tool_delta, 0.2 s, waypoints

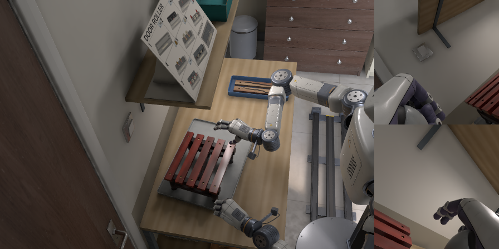R 30 1289 1057, -56 73 38, -61 -68 40, 81, tips 16 -2 124, 24 94 126, 6 94 126, -10 40 66, -21 39 60. L -11 1282 704, -55 67 50, 50 74 -45, 0, tips 21 -44 81, 18 -48 124, 6 -44 74, -10 -40 66, -22 -38 59. Base. Camera 1504, -8 75 66, 99 10 0

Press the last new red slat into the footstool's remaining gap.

R469500494492497504501t499501500i500500500m500500500r500500500l500500500 L500500500500500500500t500499500i500500500m500500500r500501501l500500501 B500500500
